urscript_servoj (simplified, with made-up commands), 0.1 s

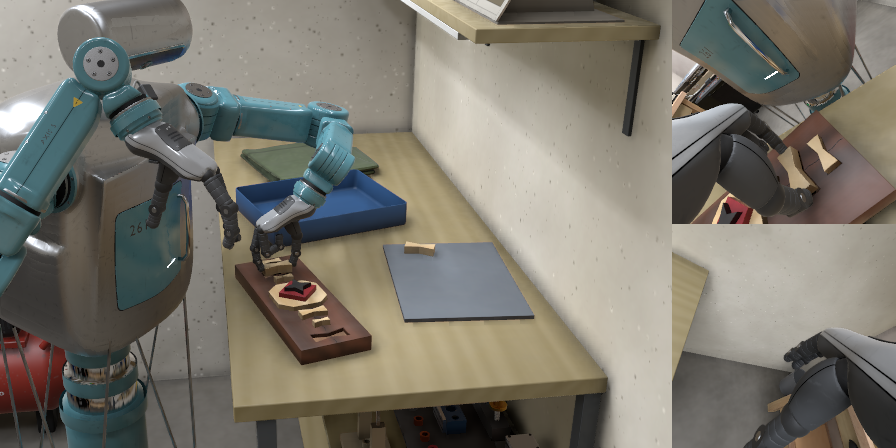R joints 98 60 -34 114 79 -115 42, 462 -329 1154, 0 0 -100, 100 0 0, 96, tips 15 -12 123, 21 106 124, 4 106 125. L joints 79 55 -76 126 112 -78 -67, 321 156 871, -1 -1 -100, 67 74 -1, 32, tips 16 -14 124, 15 -78 125, 6 -45 63. Torso joints 222. Base. Camera 1051 -1197 1588, -38 84 -38, 91 41 1
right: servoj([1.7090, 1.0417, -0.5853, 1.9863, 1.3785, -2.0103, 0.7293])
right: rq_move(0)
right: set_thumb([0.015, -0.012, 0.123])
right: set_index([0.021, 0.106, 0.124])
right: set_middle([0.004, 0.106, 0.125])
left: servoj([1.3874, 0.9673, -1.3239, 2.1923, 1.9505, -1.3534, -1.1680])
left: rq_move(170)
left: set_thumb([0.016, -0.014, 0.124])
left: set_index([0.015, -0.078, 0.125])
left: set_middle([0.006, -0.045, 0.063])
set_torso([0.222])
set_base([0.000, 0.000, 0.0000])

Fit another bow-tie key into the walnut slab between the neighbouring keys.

left: servoj([1.3809, 0.9668, -1.3271, 2.1900, 1.9437, -1.3498, -1.1723])
left: rq_move(211)
left: set_thumb([0.017, -0.033, 0.121])
left: set_index([0.017, -0.058, 0.121])
